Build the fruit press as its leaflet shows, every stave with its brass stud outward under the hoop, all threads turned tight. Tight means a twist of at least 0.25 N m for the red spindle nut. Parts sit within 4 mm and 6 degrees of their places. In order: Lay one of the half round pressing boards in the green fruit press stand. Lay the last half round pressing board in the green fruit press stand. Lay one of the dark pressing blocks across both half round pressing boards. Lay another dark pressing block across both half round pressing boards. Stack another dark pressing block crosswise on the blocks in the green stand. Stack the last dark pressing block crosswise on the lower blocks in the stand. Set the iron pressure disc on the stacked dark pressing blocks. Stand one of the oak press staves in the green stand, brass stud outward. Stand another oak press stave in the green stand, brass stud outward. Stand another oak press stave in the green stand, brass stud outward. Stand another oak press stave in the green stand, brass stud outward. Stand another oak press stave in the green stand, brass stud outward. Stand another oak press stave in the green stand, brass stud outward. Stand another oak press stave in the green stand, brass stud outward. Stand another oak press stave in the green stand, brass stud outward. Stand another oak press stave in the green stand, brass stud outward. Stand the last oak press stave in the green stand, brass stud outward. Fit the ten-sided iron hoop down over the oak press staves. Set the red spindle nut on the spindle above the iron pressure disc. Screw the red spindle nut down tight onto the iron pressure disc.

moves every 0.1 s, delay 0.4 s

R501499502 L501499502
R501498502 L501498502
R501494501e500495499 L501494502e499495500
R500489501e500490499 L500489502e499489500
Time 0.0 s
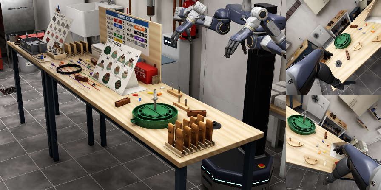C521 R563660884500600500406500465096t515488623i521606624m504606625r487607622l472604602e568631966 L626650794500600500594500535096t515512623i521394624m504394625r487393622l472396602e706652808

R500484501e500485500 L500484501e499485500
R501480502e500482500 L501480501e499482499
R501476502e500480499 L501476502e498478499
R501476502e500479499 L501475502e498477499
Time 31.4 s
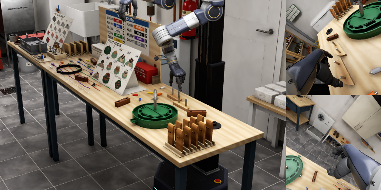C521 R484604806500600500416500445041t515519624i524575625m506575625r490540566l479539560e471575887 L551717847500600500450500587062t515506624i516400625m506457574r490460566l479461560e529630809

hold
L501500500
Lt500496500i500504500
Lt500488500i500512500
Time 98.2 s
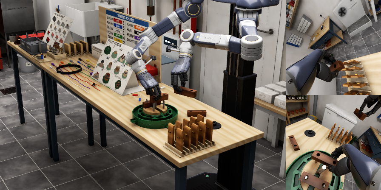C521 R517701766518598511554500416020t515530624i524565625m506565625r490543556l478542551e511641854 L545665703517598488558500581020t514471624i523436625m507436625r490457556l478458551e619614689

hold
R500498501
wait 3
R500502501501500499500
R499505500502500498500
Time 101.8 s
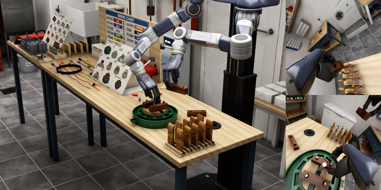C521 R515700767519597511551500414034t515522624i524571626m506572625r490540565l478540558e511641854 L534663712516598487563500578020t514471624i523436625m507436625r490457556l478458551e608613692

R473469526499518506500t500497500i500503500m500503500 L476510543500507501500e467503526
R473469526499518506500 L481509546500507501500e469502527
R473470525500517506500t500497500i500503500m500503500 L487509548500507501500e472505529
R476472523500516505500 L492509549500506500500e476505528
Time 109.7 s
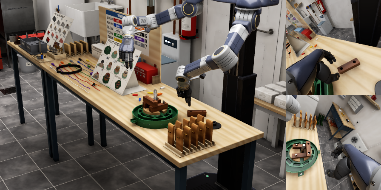C521 R484664794500600500487500401049t515515624i524579626m506579625r490540566l478539559e516627890 L566717784518598501502501400041t515481624i524426625m507425625r490460566l479461559e594629704

hold
hold
L501504500
L500510500
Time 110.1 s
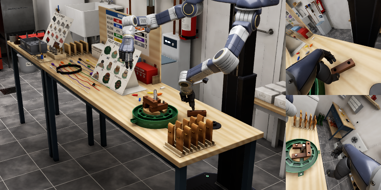C521 R484664794500600500487500401049t515515624i524579626m506579625r490540566l478539559e516627890 L570722785520598501502501400041t515481624i524425625m507425625r490460566l479461559e595633705

L500514500
L501516500
L501514500499500500500
L501510500
L501505500
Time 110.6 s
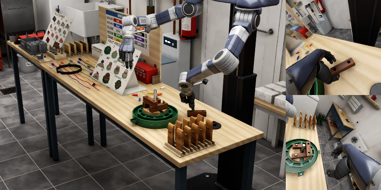C521 R484664794500600500487500401049t515515624i524579626m506579625r490540566l478539559e516627890 L569725785520598501502501400041t515481624i524425625m507425625r490460566l479461559e596635706

hold
hold
Lt500496501i500504500m500505500
Lt500489501i500512500m500512500
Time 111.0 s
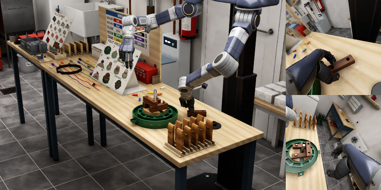C521 R484664794500600500487500401049t515515624i524579626m506579625r490540566l478539559e516627890 L569731785521598500502500400041t515481624i524425625m507425625r490460566l479461559e596639709

Lt500488500i500512500m500512500
Lt500497499i500503500m500502499
Lt501492498i499502499m499503498r500500499
Lt502482494i498507497m499507496r500500497l500500497
Lt503475491i498512496m499512495
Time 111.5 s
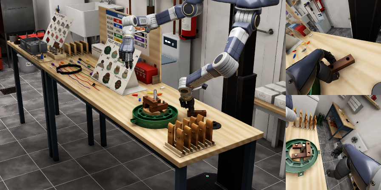C521 R484664794500600500487500401049t515515624i524579626m506579625r490540566l478539559e516627890 L569731785521598500502500400031t515477625i524430625m507430626r490460566l479461559e596639709

Lt502477492r500500497l501500497
Li499513497m500512496r500500497l501499498
Lr500500497l501499498
Lr500500497l500500498
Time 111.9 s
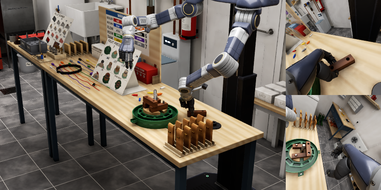C521 R484664794500600500487500401049t515515624i524579626m506579625r490540566l478539559e516627890 L569731785520598500502500400022t515471624i523434625m506435625r490460565l479461558e596639709

Li498512496r500500497l500500498
hold
Lr499499498l500499498
hold
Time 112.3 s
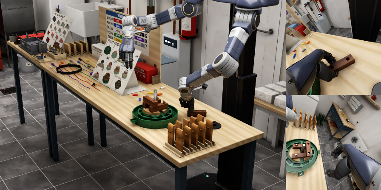C521 R484664794500600500487500401049t515515624i524579626m506579625r490540566l478539559e516627890 L569731785521598500502500400021t515471624i524435625m506435625r491460561l479460555e596639709

hold
Lr500499499l500499499
L501500501
hold
Lr500498499
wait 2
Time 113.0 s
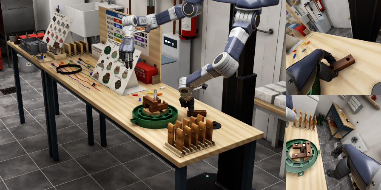C521 R484664794500600500487500401049t515515624i524579626m506579625r490540566l478539559e516627890 L569731785521598500502500400020t515471624i523435625m506435625r490459557l478459552e596639709

Le505505501
Le516515503
Le525524506
Le528527509
Le527527513
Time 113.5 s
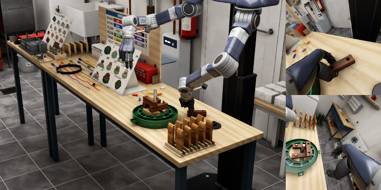C521 R484664794500600500487500401049t515515624i524579626m506579625r490540566l478539559e516627890 L569731785520598500502500400020t515471624i523435625m506435625r490457556l478458551e596639709

Le526526517
Le525525520
Le524524524
L501499501e522523527
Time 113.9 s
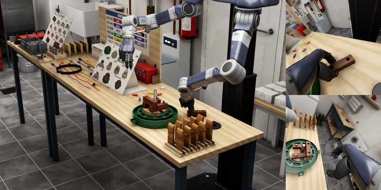C521 R484664794500600500487500401049t515515624i524579626m506579625r490540566l478539559e516627890 L569731785520598501502500400020t515471624i523435625m506435625r490457556l478458551e606648711

Le519521529
Le517519531
Le515517533
Le512514534
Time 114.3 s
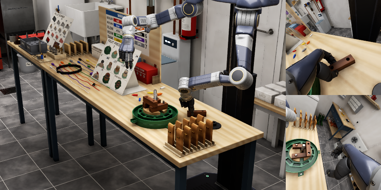C521 R484664794500600500487500401049t515515624i524579626m506579625r490540566l478539559e516627890 L569731785520598501502500400020t515471624i523435625m506435625r490457556l478458551e618659720

L501499500500500500500e509511532
L502492500e505506520
L500483500e500501504
L492472498
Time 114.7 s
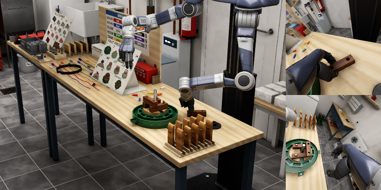C521 R484664794500600500487500401049t515515624i524579626m506579625r490540566l478539559e516627890 L569731785520598501502500400020t515471624i523435625m506435625r490457556l478458551e626668734

L483464495
L472463492501498500500
L464466491501495500500
L465471492501486500500
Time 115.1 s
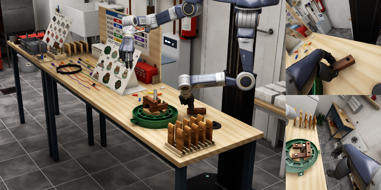C521 R484664794500600500487500401049t515515624i524579626m506579625r490540566l478539559e516627890 L568726785520598501502500400020t515471624i523435625m506435625r490457556l478458551e629671743

L471476493501475500500
L478482494501470501500
L484486494500470501500
L487489495500470500500e517508512
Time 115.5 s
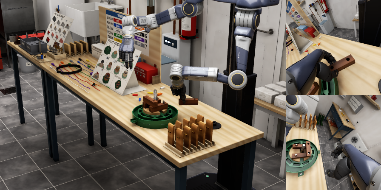C521 R484664794500600500487500401049t515515624i524579626m506579625r490540566l478539559e516627890 L554710782520598502508501400020t515471624i523435625m506435625r490457556l478458551e617667733

L488490496500470500500e517508516
L489491496500470501500e518509522
L490492497500470501500
L491492498500470500500
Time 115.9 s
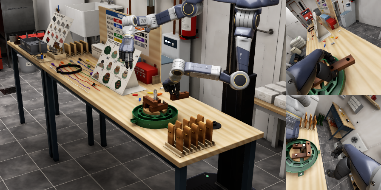C521 R485664794500600500487500401049t515515624i524579626m506579625r490540566l478539559e516627890 L544703779517598512551502414020t515471624i523435625m506435625r490457556l478458551e619668735

L492492498500470500500
L493492497500470500500
L493492497499470500500
L492493498499470500500
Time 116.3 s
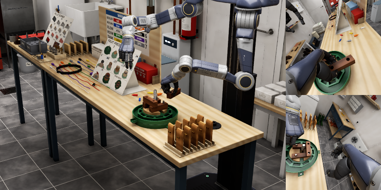C521 R484664794500600500487500401049t515515624i524579626m506579625r490540566l478539559e516627890 L539699778510598519584502446020t515471624i523435625m506435625r490457556l478458551e627672745

L492493498500470501500
L492493498500470501500
L492495498500470500500
L493503498500472500500
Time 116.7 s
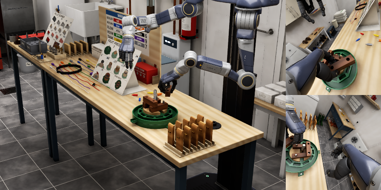C521 R484664794500600500487500401049t515515624i524579626m506579625r490540566l478539559e516627890 L534696777501598521599502490020t515471624i523435625m506435625r490457556l478458551e632674756

L494512498500475500500
L496516499500484500500
L499516499
L502510499t501478493m499512495
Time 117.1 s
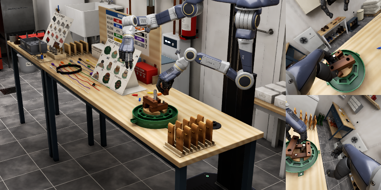C521 R484664794500600500487500401049t515515624i524579626m506579625r490540566l478539559e516627890 L530694776491598519594502535020t515471624i523435625m506435625r490457556l478458551e631673755

hold
L502500500
hold
hold
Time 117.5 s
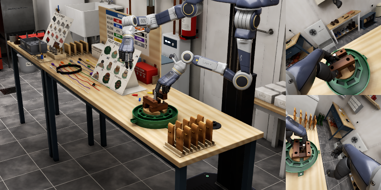C521 R484664794500600500487500401049t515515624i524579626m506579625r490540566l478539559e516627890 L528701776488598517586502552020t515471624i523435625m506435625r490457556l478458551e628673754

L501501499501499501500
L502503498502498501500
L502506499
L502509500501499500500
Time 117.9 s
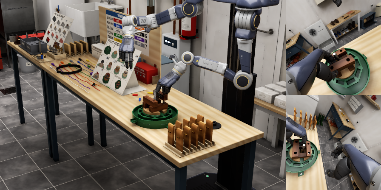C521 R484664794500600500487500401049t515515624i524579626m506579625r490540566l478539559e516627890 L528701776487598517586502552021t513471624i523436625m506436625r490457556l478458551e629673754

L502510500
L502509499
L501505499
hold
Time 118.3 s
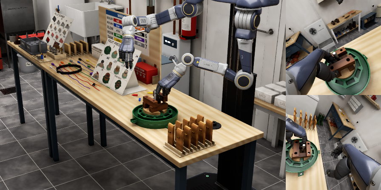C521 R484664794500600500487500401049t515515624i524579626m506579625r490540566l478539559e516627890 L528703775487597518585502553021t513471624i523436625m506436625r490457556l478458551e631674756

Lt503477492i499511496
hold
Lt503482494i499508497m500510496
Lt501493498i499503499m500504498
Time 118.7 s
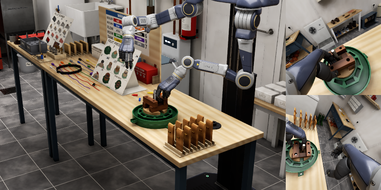C521 R484664794500600500487500401049t515515624i524579626m506579625r490540566l478539559e516627890 L528707775487597519584501554021t513471624i523436625m506436625r490457556l478458551e632674758

Lt500501500i500499500m500499500
Lt499502500i500498500m500498500
Lt500502500i500497500m500497500
Lt500503500i500496500m500496500
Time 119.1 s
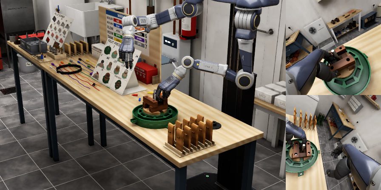C521 R484664794500600500487500401049t515515624i524579626m506579625r490540566l478539559e516627890 L528706775487597519584501554021t514471624i524435625m506436625r490457556l478458551e632674757

Lt500503500i500497500
Lr500502504l500501503
L502499500t501502500
L502492500t501501500m500499500r500502507l501502506
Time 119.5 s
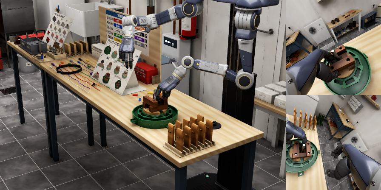C521 R484664794500600500487500401049t515515624i524579626m506579625r490540566l478539559e516627890 L528706775487597519584501554027t514474624i524432625m506433625r490457556l478458551e632674757

L501484499i500499500l500501503
L498477490499500500500r500500504l500500503
L495474480499500499500r500500502l500500502e481496475
L490481467498500498500r500500502
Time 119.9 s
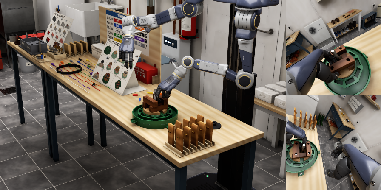C521 R484664794500600500487500401049t515515624i524579626m506579625r490540566l478539559e516627890 L528706775487597519584501554032t514477624i524430625m506430625r490459560l478459554e632674758

L486491455497500498500
R505498494 L485497451497500498500l501500501
R511496488 L486498451497500498500t501499500l501501501
R518501479 L490499450497500498500t501496500i500501500m500501500
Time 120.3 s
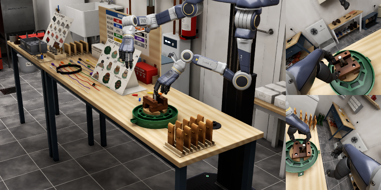C521 R484664794500600500487500401049t515515624i524579626m506579625r490540566l478539559e516627890 L526696769487598517584502554033t514477624i524429625m506429625r490460565l478460558e627673751

R524510470e490502481 L495499448497500498500t500499500
R529516463e489504476 L501498448496500498500t500495499i500502500m500502500
R531519461e490508471 L506499449496500498500t500499500i500501500
R531520461e492511468 L513499450497500498500t500497500
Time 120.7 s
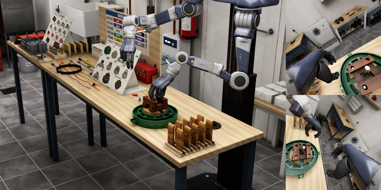C521 R487664790500600500487500401049t515515624i524579626m506579625r490540566l478539559e515627888 L519695748491599513584501554033t515477624i524429625m506429625r490460566l479461559e621670741

R531520462e493511466 L518499452497499498500t501491498i499504499m500504499r500500498l500499498
R532521463 L522499454496499498500t500501500i500500501m500500501r500500501l500500501
R533522465 L524500455496500498500t500496499i500502500m500503499r500500499l500500499e513498492
R535522467 L523503459497500498500t499503502i501500501m500501501r500500501l500500501
